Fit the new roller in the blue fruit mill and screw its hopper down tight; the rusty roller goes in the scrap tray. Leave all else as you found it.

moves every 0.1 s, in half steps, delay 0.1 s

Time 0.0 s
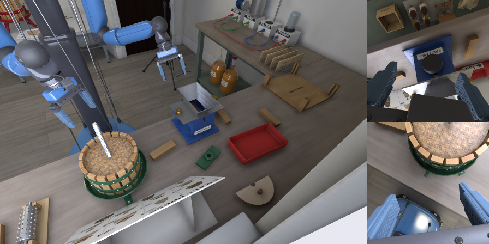C546 R418621371531594488463501407094e340596422 L497632451532586459595471512094e403601495

hold
B501503502
B505512506
B510523511
B514534516
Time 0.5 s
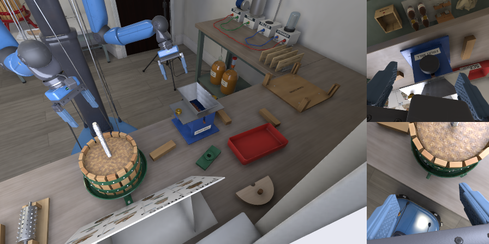C546 R421621372532594489464501407094e343596422 L499631453533586460595470513094e405601496

B517544521
B520552525
B522556527
B523558528
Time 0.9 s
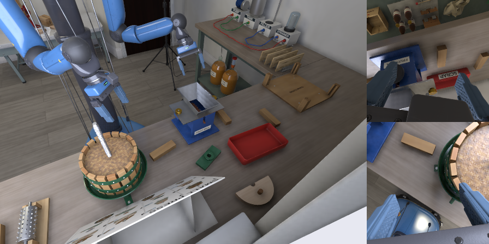C546 R452621380532594491470501404094e366596424 L524632466535586462594471519094e424601502

B523559528
B522556527
B520551525
B518545522
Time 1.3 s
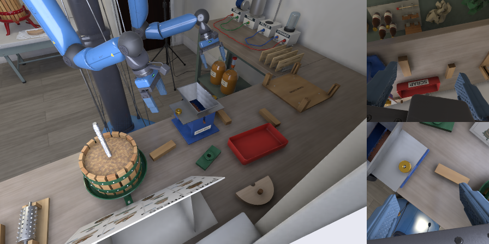C546 R488621393532595494479501402094e399596430 L552632485538586465592471527094e450601512

B515537518
B511527514
B506516508
hold
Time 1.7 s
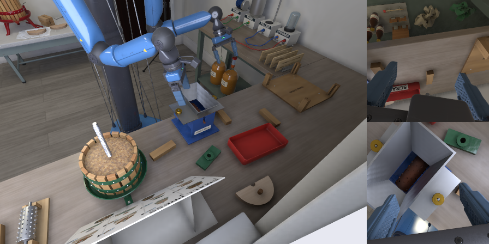C546 R509621403532595495484500401094e420595435 L569633498539586467590471532094e466601520

hold
hold
hold
hold
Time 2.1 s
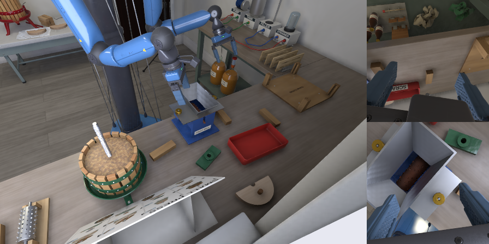C546 R507621402533594495484501401094e422596436 L567632497540586467590470532094e467601521

hold
hold
hold
hold
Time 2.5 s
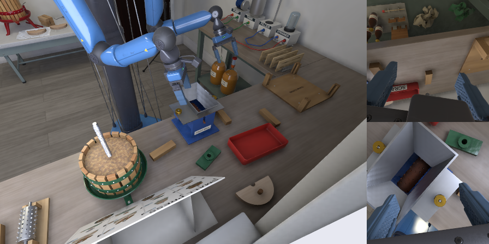C546 R509621403532595495484501401094e422596436 L569632498539586467590471532094e467601521

hold
R496500498497502494492 L498498496504508498500
R491500495493502491460 L499500492507516493497
R479500492489504495500 L497498486513528489500
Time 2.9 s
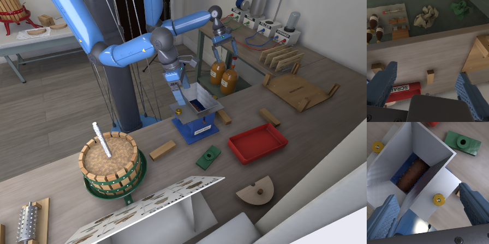C546 R508621402535593494483500401094e421596436 L568632497539586467591469527094e467601521

R467500489490506503460 L492496479519540486494
R465502492498506516460 L489494471524554481500
R471504493505504528464 L486494465529566475497
R483504496507502525500 L488494461533574472500
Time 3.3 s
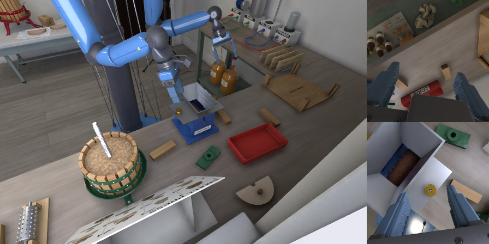C546 R501622400528595489480495402051e417597438 L566631492539586467589456489085e467601521

R490502499506502517500 L488494459535576472496
L487494457535578472500
L486494459535580470497
L484492460533580470500
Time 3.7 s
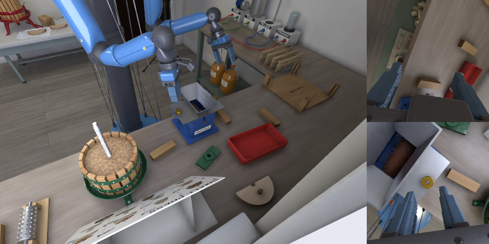C546 R499622400518598492479496402037e422595435 L563630482539586467554450432078e466601522

L484492460535580470496
R500498500 L485492457535580470500
L485494457535578472497
L486494459535580472500
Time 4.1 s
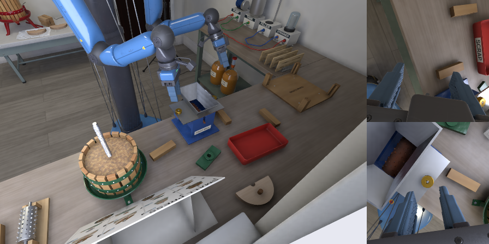C546 R499622400518598492479496402037e422595436 L560628473538586467493467406071e467601523

L486494459535580472496
L486494459535580472500
L484494460535580474497
L484494460536580476500
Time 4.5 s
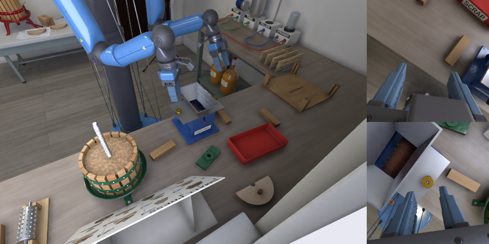C546 R499622400518598492479496402037e422595435 L556627464537587468435500424064e469601523

L485494457534582476496
L485494457534582478500
L486494459534582478497
L484494461534582480500
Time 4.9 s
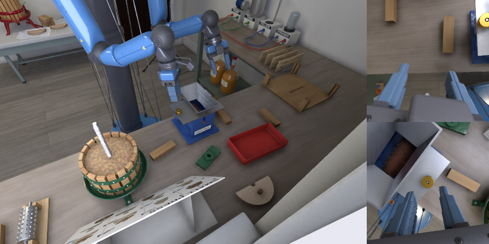C546 R499622400518598492479496402037e422595435 L553626455533589470406528480057e474601520

L484494461534584480496
L484494460532584482500
L484494460531584485497
L484492460531586485500
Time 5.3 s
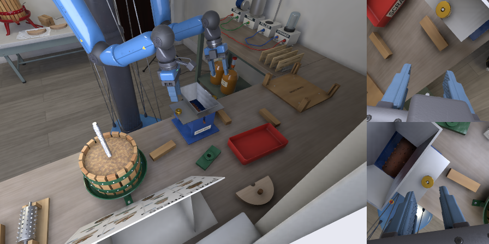C546 R499622400518598492479496402037e422595435 L549625446528592473420537547050e480601514

L484494460529586487496
L484494460527586487500
L484494461525588487497
L484494461525588489500
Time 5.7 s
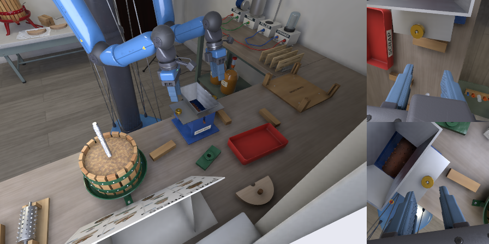C546 R499622400518598492479496402037e422595435 L546624437521595478471528592043e485600507

L484494460523588490497
L484494461519584492500
L484494465517578494500
L487494473513566495500
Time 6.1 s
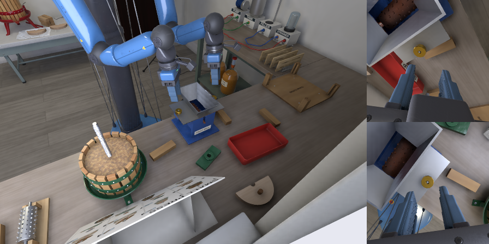C546 R499622400518598492479496402037e422595435 L542623428515597482535512593040e489597499

L490496479510552497497
L494498485506536497500
L497498490504522498500
L498498496502510500500
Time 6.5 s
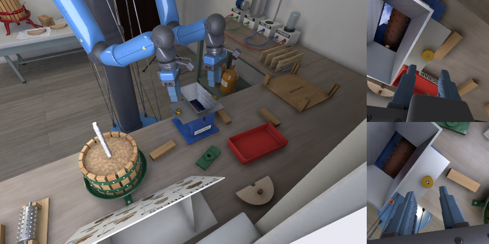C546 R499622400518598492479496402037e422595435 L540622424512598484566504575037e492595494

hold
hold
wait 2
R502510500503500506500 L502510498504500504500
R506524497505500513500 L502524496509500507500
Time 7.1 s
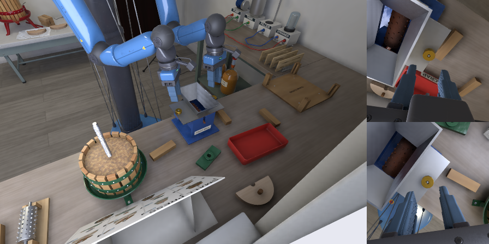C546 R499622400518598492479496402037e422595435 L540622424511598485568504573037e492595493

R510542497508500521500 L505542493515500512500
R510556497511500525500 L507556493522500516500
R508560497508500517500 L505560493515500510500
R504558498505500508500 L502558496507500505500
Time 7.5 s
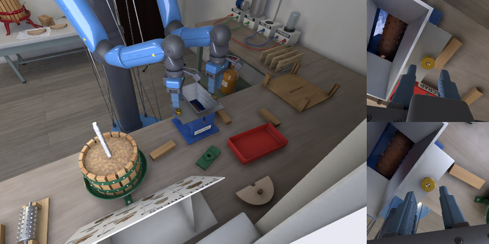C546 R501631400503600498480499402037e429592433 L541631423502600496567501574037e496592488

R500546500 L498546500502500502500
R498532500500500500500 L498532502
R498518502 L498518502
hold
